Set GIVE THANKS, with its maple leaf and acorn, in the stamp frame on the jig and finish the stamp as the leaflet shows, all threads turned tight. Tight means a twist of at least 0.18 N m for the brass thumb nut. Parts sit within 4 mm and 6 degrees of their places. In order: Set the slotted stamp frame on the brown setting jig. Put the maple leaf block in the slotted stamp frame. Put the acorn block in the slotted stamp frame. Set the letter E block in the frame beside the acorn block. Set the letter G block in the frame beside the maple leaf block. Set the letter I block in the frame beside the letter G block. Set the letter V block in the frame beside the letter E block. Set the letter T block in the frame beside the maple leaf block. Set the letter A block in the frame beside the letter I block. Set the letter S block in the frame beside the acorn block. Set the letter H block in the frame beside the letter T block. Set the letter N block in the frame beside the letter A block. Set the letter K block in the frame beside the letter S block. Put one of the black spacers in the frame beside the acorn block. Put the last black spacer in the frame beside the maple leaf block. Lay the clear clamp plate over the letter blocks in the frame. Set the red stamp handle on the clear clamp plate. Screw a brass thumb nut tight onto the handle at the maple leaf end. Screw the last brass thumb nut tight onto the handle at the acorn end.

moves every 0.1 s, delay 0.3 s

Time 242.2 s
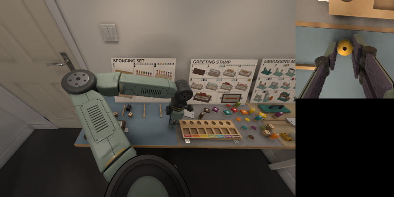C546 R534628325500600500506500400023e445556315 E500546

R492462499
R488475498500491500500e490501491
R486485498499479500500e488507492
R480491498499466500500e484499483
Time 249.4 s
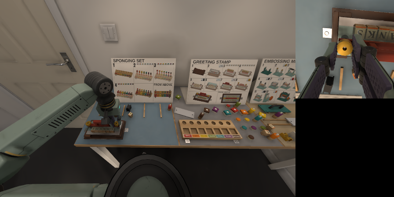C546 R459615317500600500400500500023e411570242 E500546

hold
R500501500500500500510
R500501500500500500505
hold
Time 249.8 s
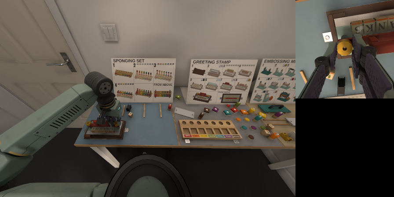C546 R459615317500600500401500517023e410572243 E500546

hold
R501500500500497500500
R500500500500487500500
R500500500500475500500
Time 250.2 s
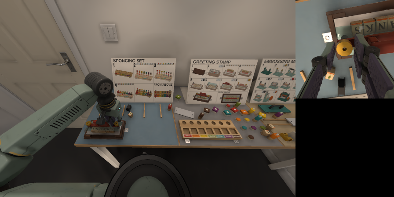C546 R459615317500600500402500518028e410573243 E500546

R500500500500459500500e502482494
R500500500500447500500
R500500499500442499500
R500499500500442499500
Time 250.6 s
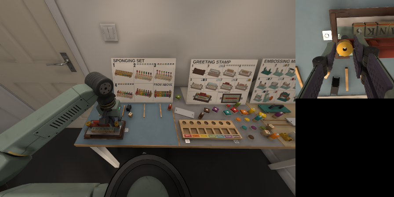C546 R459615317500600500400500499028e411571242 E500546

R500499500500441500500
R500500500500440500500
R500500500501440500500
R499500500501441500500
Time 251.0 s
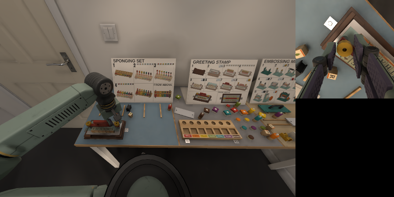C546 R459615316500600500431500427028e412562240 E500546

R500500500500440500500e504488497
R500500500500441499500e503493498
R500500500500441499500e500501499
R500500500500441500500e500498499
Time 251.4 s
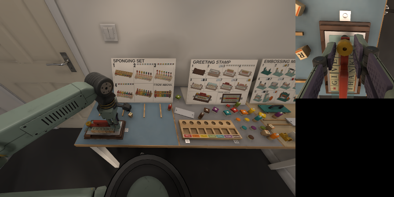C546 R459615316500600500513500401028e415552238 E500546

R500500500500440500500e499502500
R500500500500440500500e500500500
R500500500500440500500e499502500
R500500500500441500500e501498500
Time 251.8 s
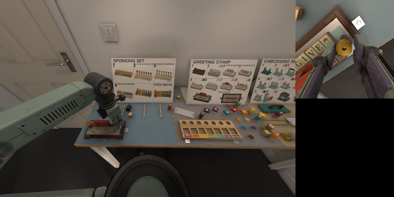C546 R459615316500600500584500445028e416551237 E500546

R500500500500440500500e500500500
R500500500500441500500e501498500
R500500500500440500500e500500500
R500500500500440500500e499502500
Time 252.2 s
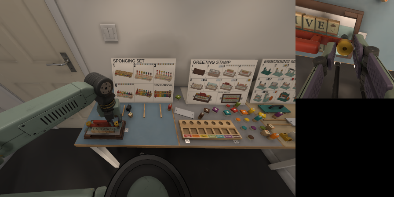C546 R459615316500600500595500530028e416551237 E500546

R500499500500440500500e500500501
R500499500500444500500e500500500
R500500500500453500500e498504500
R500500500500465500500
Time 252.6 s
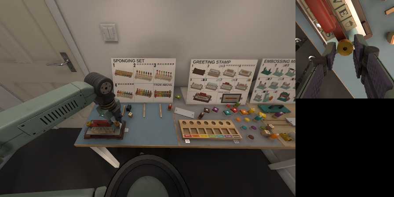C546 R459615316500600500538500592028e416551237 E500546

R500500500500481500500
hold
hold
R500500500500500499486
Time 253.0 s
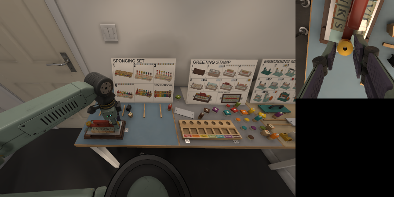C546 R459615316500600500471500596028e416551237 E500546

hold
R500500500500500500500
hold
hold
